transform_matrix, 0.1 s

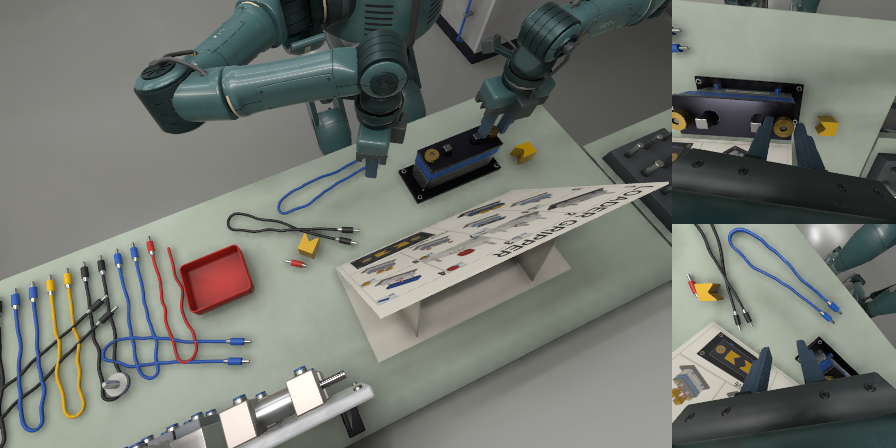R 385 -195 147, 1 0 -100, -83 56 0, 35. L 393 68 110, 0 0 -100, 15 99 0, 30. Base. Camera 693 -380 667, -39 13 -91, 40 92 -4
right matrix: -0.558 -0.830 0.007 0.385 -0.830 0.558 0.002 -0.195 -0.006 -0.005 -1.000 0.147; gripper: 0.035
left matrix: -0.989 0.146 -0.002 0.393 0.146 0.989 0.004 0.068 0.002 0.003 -1.000 0.110; gripper: 0.030
base: 0.000 0.000 0.000

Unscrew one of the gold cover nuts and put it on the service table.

right matrix: -0.558 -0.830 0.007 0.385 -0.830 0.558 0.002 -0.196 -0.005 -0.005 -1.000 0.147
left matrix: -0.789 0.614 0.000 0.393 0.614 0.789 0.004 0.068 0.002 0.003 -1.000 0.110
